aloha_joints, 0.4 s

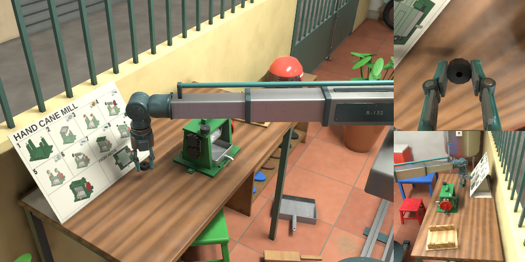R joints -29 87 200 200 0 -87 71, 803 412 53, 0 0 -100, -68 -74 0, 31. Torso joints 637. Camera 77 1194 883, 46 -70 -55, -84 -55 0
[-0.501, 1.517, 0.200, 0.200, -0.002, -1.517, 1.245, 0.32, 0.637]

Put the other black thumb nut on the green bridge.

[-0.470, 1.592, 0.186, 0.187, -0.001, -1.590, 0.861, 0.22, 0.637]
